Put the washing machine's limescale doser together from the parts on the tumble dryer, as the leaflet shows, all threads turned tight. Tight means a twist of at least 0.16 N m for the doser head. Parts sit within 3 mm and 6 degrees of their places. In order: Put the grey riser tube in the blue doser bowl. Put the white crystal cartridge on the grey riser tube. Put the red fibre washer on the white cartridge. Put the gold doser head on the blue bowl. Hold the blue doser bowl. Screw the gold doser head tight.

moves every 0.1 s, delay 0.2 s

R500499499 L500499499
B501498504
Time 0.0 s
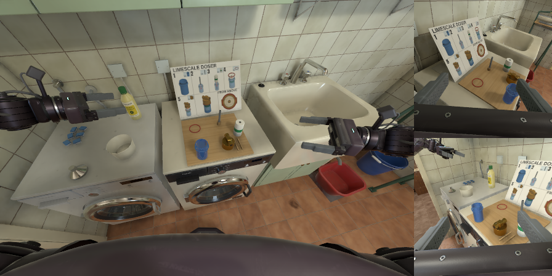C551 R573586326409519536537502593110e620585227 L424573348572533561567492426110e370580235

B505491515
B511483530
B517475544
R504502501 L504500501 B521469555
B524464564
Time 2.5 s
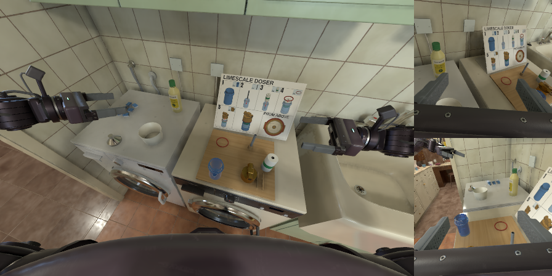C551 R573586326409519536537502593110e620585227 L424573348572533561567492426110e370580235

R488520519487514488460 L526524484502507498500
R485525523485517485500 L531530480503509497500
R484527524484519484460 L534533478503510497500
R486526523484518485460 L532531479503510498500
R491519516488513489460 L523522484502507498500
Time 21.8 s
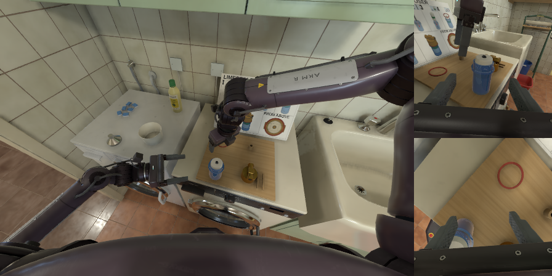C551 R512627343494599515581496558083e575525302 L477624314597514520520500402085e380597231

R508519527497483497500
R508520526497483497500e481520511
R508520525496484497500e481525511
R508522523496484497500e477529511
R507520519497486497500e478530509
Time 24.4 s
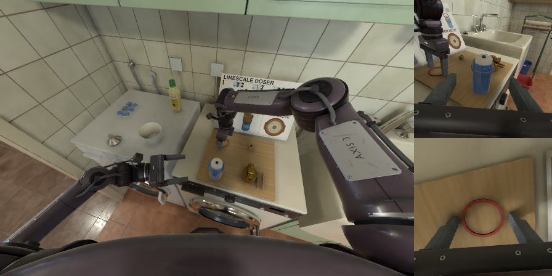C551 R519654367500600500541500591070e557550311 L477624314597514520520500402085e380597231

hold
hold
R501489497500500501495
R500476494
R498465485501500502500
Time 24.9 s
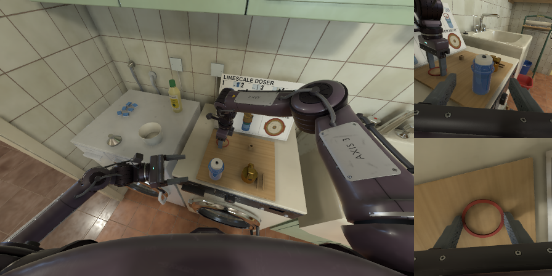C551 R519653366499600500541500591066e559549311 L477624314597514520520500402085e380597231

R494461475502500503500
R493462468502500504500
R492466463501500504500
R491470460501500504500
R490473458501500504500
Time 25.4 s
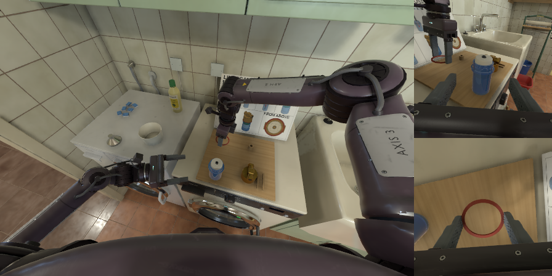C551 R516635355495600503541499591066e573537307 L477624314597514520520500402085e380597231

R490475456501500504500e519488489
R490478455501500504500e517489489
R489484453501500504500e514493491
R490491455501500503500
R493502468500500503500
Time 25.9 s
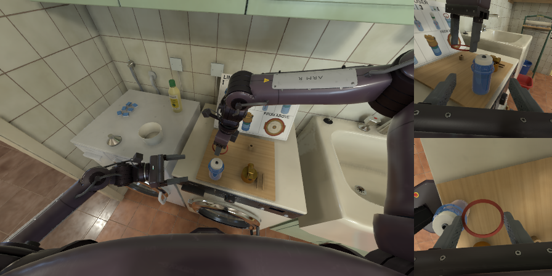C551 R510622332487599506541499591066e585530300 L477624314597514520520500402085e380597231

R496511482500500502500
R499509492
hold
R501500499
hold
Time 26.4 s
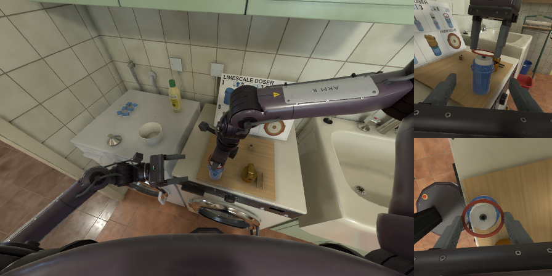C551 R507623320484598507542500591066e586532300 L477624315597514520520500402085e380597231

R501500499
R502505498501500500500
R503510498502500500500
R503511498
R502509499
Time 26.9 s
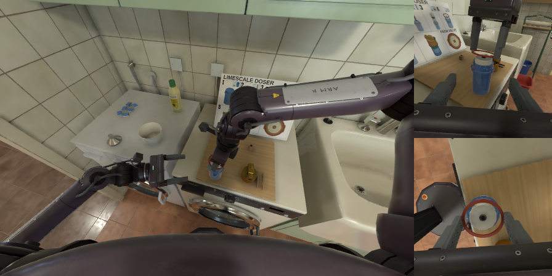C551 R507626320484598509541499591066e587533300 L477624315597514520520500402085e380597231

R499506500
R497503501500500499500
R498503500497500494500
R500505499495500489500
R500506499496500489500
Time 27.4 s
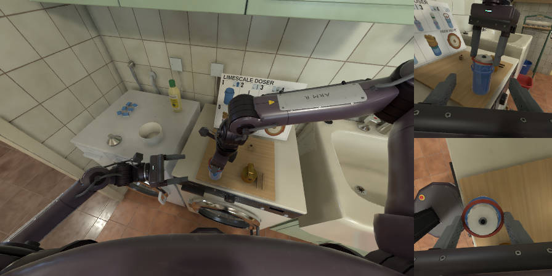C551 R506629320486599508541498591066e582534303 L477624315597514520520500402085e380597231

R501507499497500492500
R502507498
R502507498500500499500
R502505499
hold
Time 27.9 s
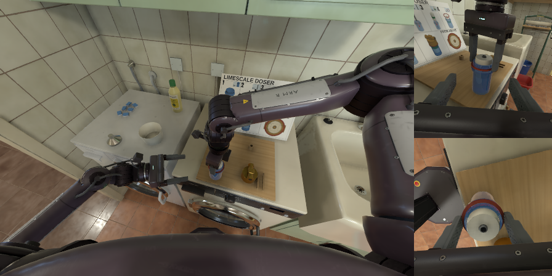C551 R507633320500600502541498591066e573535306 L477624314597514520520500402085e380598231

hold
hold
R501500499500500500500
hold
hold
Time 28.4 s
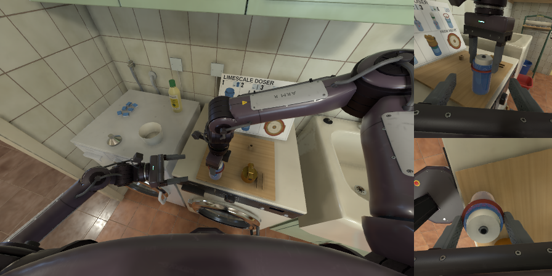C551 R507634320500600501541499591066e573535306 L477624315597514520520500402085e380598231

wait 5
R501499499500500500514
hold
hold
hold
hold
R501494499
R501484499501500500504
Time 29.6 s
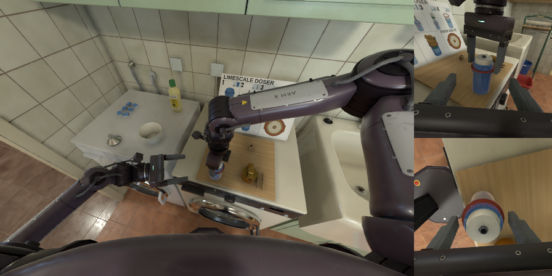C551 R507633320500600501541499591080e573535306 L477624314597514520520500402085e380597231

R507476499501505500500e507483493
R517473498500512500500e514478488
R529483496499518501500e525486485
R540499495499524501500
R547511496500527500500
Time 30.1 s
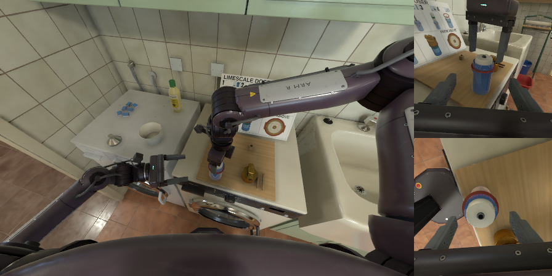C551 R511623320500600502552498586084e580527301 L477624314597514520520500402085e380598231

R547517496500527500500
R544519496499527500500
R542519496499526500500
R536516495500522500500
R527512496500517500500e518507486
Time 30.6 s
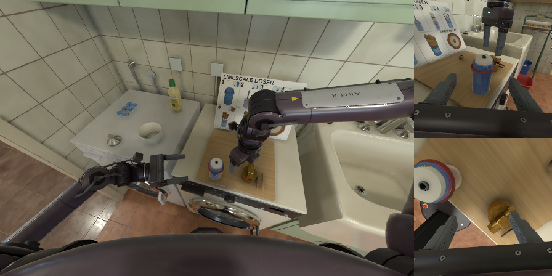C551 R535631318500600500587500550084e600535291 L477624315597514520520500402085e380597231

R515507498500510500500
R506502499
R501500499
hold
hold
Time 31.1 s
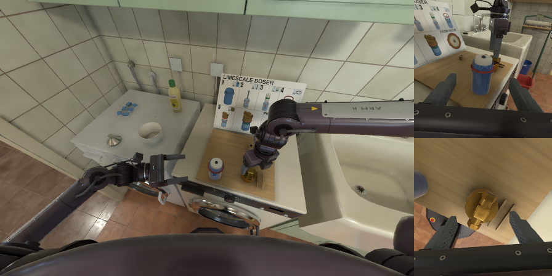C551 R545635317500600500595500530084e606537287 L477624315597514520520500402085e380597231

R499504499
R498512501
R498521501
R499528500
R500527499
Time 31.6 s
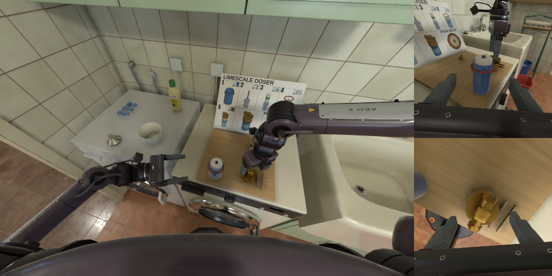C551 R544641318500600500595500530084e604540289 L477624315597514520520500402085e380597231

R500520499500500500460
R500513499501500500460
R500508499501500500460
hold
R500500499500500500460
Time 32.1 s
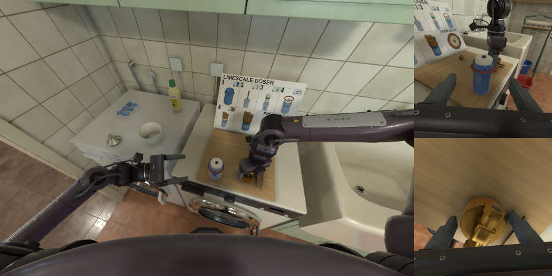C551 R544651317500600500595500530084e603545292 L477624315597514520520500402085e380597231

R500500499500500500460
R500500499500500500490
R500500499500500500490
R500500499500500500490
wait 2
R500491499500493500500 L503503496500497500500
R500482499501485499500 L507507493500492500500
R498474500502473498500e497480499 L511511489500488500500
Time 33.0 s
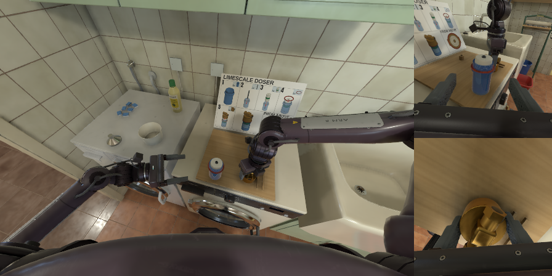C551 R544650317500600500594500534066e603544291 L477625314597514521522500402085e380598230

R495471499502463497500e493477501 L513513487501485500500
R491470500502458497500e490478502 L514515487501484500500
R489472501502457497500e489480502 L514515488500483500500
R486473501502457497500e488480502 L515515489500483500500
R483475501502457497500e488481502 L515515490500483500500
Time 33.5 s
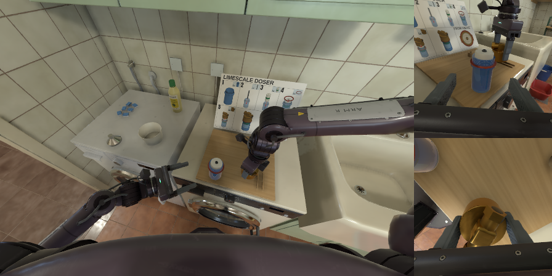C551 R540636318503600505552494585066e600533292 L484632309587513547547500412085e388601212

R481477501502457497500e487481502 L517515492500483500500e529508473
R479478500502457497500e486482502 L519514496500483500500e508505497
R477479500503457497500e486483502 L519512502500484500500e490508525
R475481501502457497500e485485502 L517510507499485500500e490514538
R474483501502457497500e484486502 L514506512499491501500e501517530
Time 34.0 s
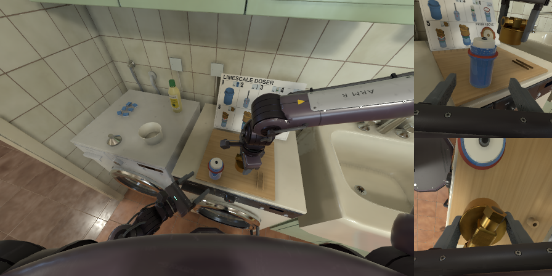C551 R531625319502599512480489597066e592523293 L493640306570513570570500429085e395605207

R474485501502457497500e484487502 L512501513500497501500e508514517
R473487499502457497500e483488503 L508499507
R472490499502457498500e482490503
R472495500502458498500e481494505 L500500499
R474502500502461498500e481496506
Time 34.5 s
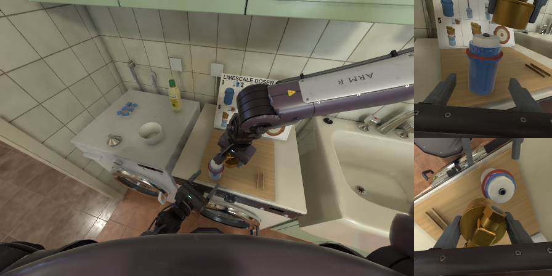C551 R515617320496599515411489544066e583516294 L499642311562514577578500437085e397611215

R483508499502471498500e485499506
R492510499501482499500e488497503
R498506499501492500500e493496500
R500501499
hold
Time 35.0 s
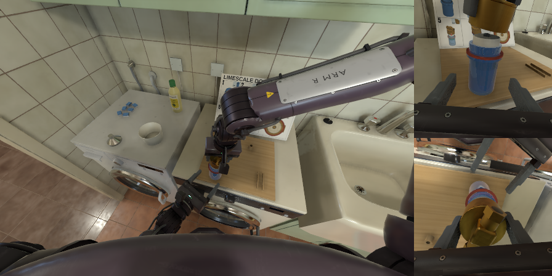C551 R507621320492599515400492499066e575514296 L499642311562514577578500437085e398611215

R501498498500500500500
R501499499
R501503498 L502499502
R501508496 L505499506
R501510497 L508499510
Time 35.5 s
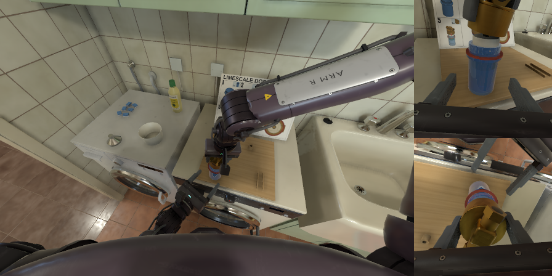C551 R507622320492598515400492498066e575515297 L500642312562514577578500437085e398611215

R501508499 L511499512
R500504501e495500501 L513500514
R499502502499500500500e491495499 L514500515
R498502502494500497500e481490499 L512498514
R499502501489500494500e471488500 L510499511e507508515
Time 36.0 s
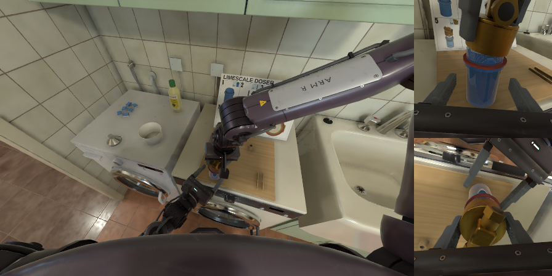C551 R506626320492599513400492498066e573515298 L506642320562514577578500437085e404617220

R499502500490500494500e473491500 L507499508e502505516
R499502499493500496500e481495500 L504500506500500500460e501503513
R501502498 L503500504500500500460e502502508
R501502498 L504499502500500500460e503502505
L503499500
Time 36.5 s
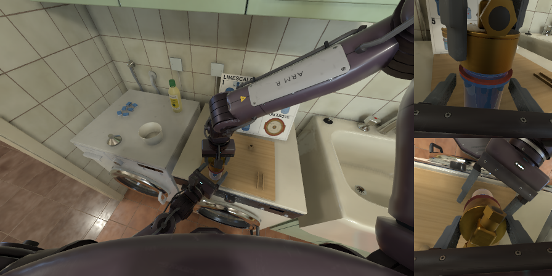C551 R506628320500600500400500499066e562511298 L509642324562514577578500437085e407619225

L501499499500500500460
L500499499500500500460
L500499499500500500460
L500499499500500500490
L500499499501500500490
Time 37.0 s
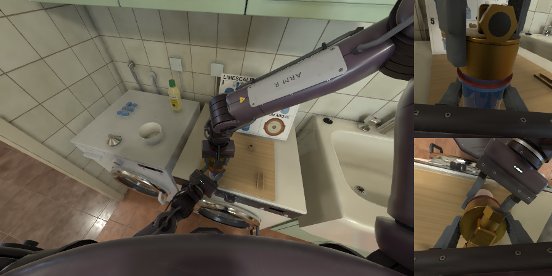C551 R506629320500600500400500499066e562512298 L510642324562514577578500437056e407620226

L500499499501500500490
hold
L500500499500500500500
hold
R501499499500503500500
R501499499500522500500
R501499499500542500500
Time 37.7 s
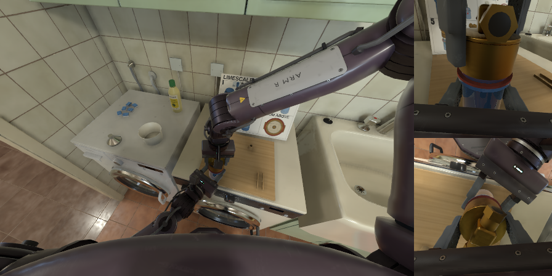C551 R506629320500600500400500501066e562512298 L510642325562514577578500437056e407620226

R501499499500551500500
R500499499500552500500
R500499499500552500500
R500499499500552500500e507512505
R500499499500552501500
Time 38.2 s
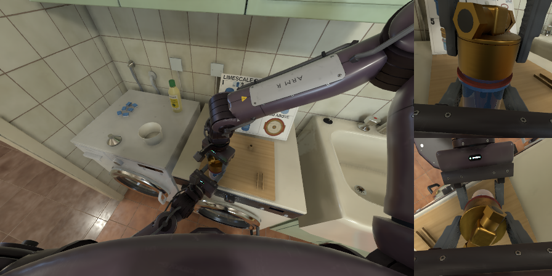C551 R506629320500600500439500579066e567519301 L510642324562514577578500437056e407620226

R500499499500552501500
R500499499500552500500
R500499499500553500500e505511504
R500499499500553501500
R500499499500552501500
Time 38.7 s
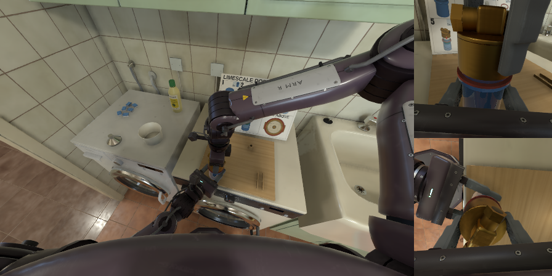C551 R506629320500600500533500594066e570526304 L510642324562514577578500437056e407620226

R500499499500552500500
R500499500500552500500e503511503
R501499499500552500500
R501499499501552500500e500502500
R501499499501553500500e498497499
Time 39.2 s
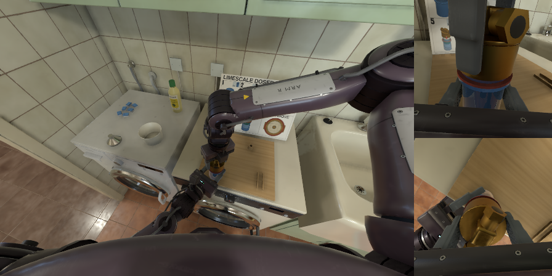C551 R506629320500600500599500514066e573532306 L510642325562514577578500437056e407620226

R500499499500553500500
R501499500500552500500e498499500
R501499499500552500500
R501499499501552500500e498503501
R501499499500552500500e496498500
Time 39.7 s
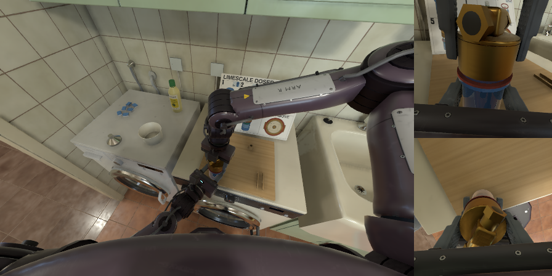C551 R506629320500600500573500431066e573532306 L510642325562514577578500437056e407620226

R501499499500552500500
R501499499500552499500e499499500
R501499499500553500500e497496499
R501499499500553500500
R501499499500552499500e497501501
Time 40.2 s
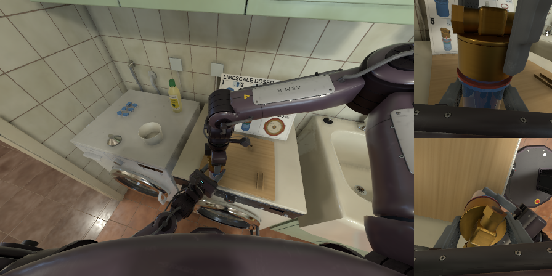C551 R506629320500600500482500402066e573532305 L510642325562514577578500437056e407620226

R501499499500552500500e498499500
R501499499500552500500
R501500499500549500518e502509502
R501500499499534500500
R501500499500518500500
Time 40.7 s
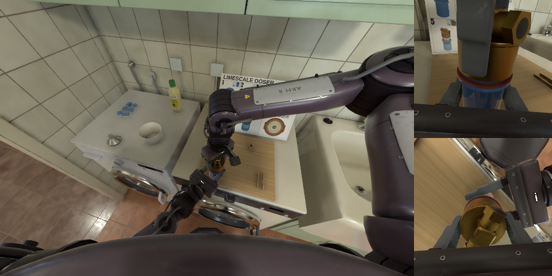C551 R506629320500600500409500459066e574534306 L510642325562514577578500437056e407620226

R500500499500507500500
hold
hold
hold
hold
hold
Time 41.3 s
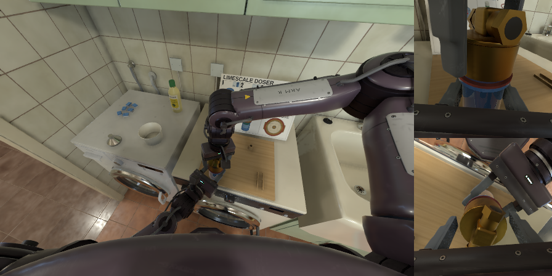C551 R506629320500600500403499475084e574536306 L510642325562514577578500437056e407620226

R500499499500477500500
R500499499500455500500
R500499499500447500500e493488498
R501500498500446500500
R500499499500446500500e494487497
R500499499500446500500
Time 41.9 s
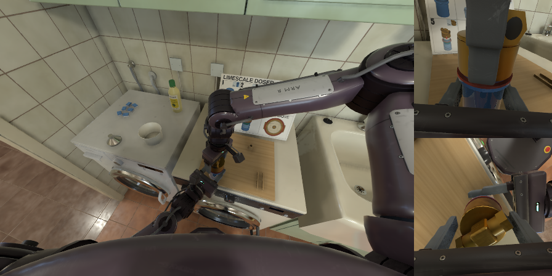C551 R507629320500600499455499411084e573531305 L510642325562514577578500437056e407620226

R500499499500446500500e493487497
R500500499500446500500
R500500499500446500500
R501499499500446500500e493486496
R501499499500447500500
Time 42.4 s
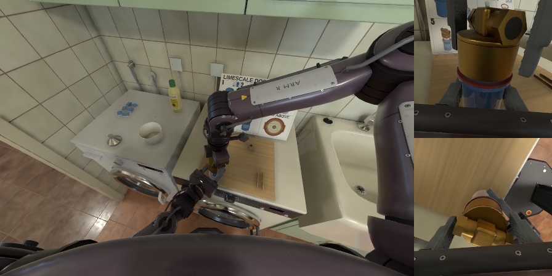C551 R506629320501600499544499410084e569524304 L510642325562514577578500437056e407620226

R500499499500447500500e492486495
R500500499500446501500
R500499499500446501500e492487494
R501499499500446500500
R500499500501446500500
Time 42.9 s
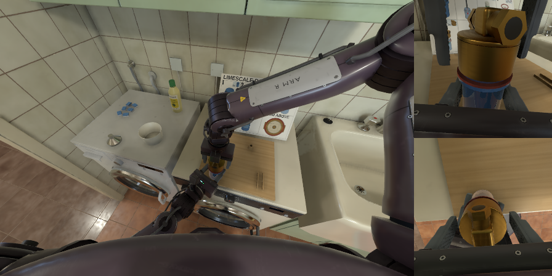C551 R506629320500600500600500491084e565517301 L510642325562514577578500437056e407620226

R500500499500447500500e490487493
R501499499500447500500e493492495
R500499499500446500500e498496498
R500499499500446501500e502503502
R500500499500446500500
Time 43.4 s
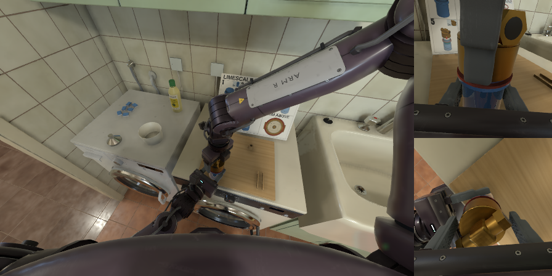C551 R506629320500600501551500586084e561511298 L510642325562514577578500437056e407620226

R501500499500446500500e500501500
R500499499500446500500e501502501
R500499499500447500500e502502501
R500499499500446500500
R500500499500448500460e500501501
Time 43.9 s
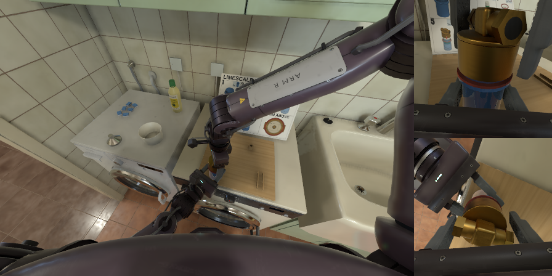C551 R506629320500600500453500588084e561511298 L510642325562514577578500437056e407619226

R501499499500460500460
R501500499500475500460
R500500499500487500500
R500499499500496500460
R501499499500500500490
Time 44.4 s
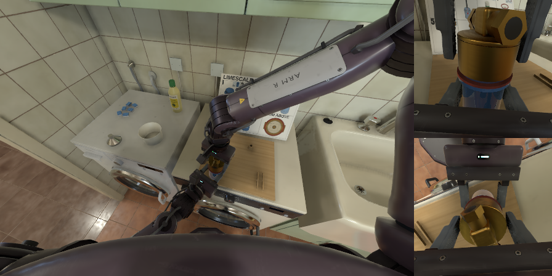C551 R506629320499600500415500552066e560510298 L510642325562514577578500437056e407620226

R501499499500501500490
R501499499500500500490
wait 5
R500499499500523500500
R500499499500547500500
R501499499500554500500
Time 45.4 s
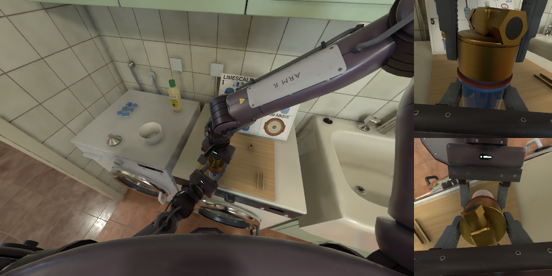C551 R506629320499600500422500563065e561511298 L510642325562514577578500437056e407620226

R501499499500554500500
R500499499500555500500
R500499499500555500500e507512505
R500499499500555500500
R500499499500555500500
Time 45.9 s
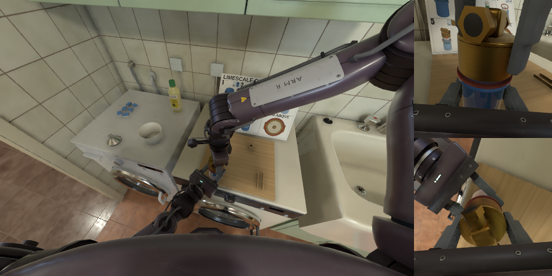C551 R506629320500600500515500599065e567519302 L510642324562514577578500437056e406620226

R500499499500554500500
R500499499500554500500e506511504
R500499499500555500500
R500499500500555500500
R501499500500555500500
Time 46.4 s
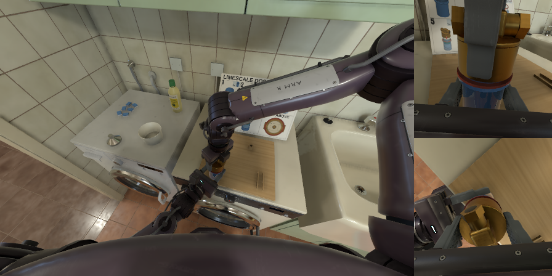C551 R506629320500600500588500547065e570526304 L510642324562514577578500437056e407620226

R501499500501555500500e504511503
R501499499501555500500
R501499499500555500500e502508502
R501499500500555500500e499500500
R501499499500554500500
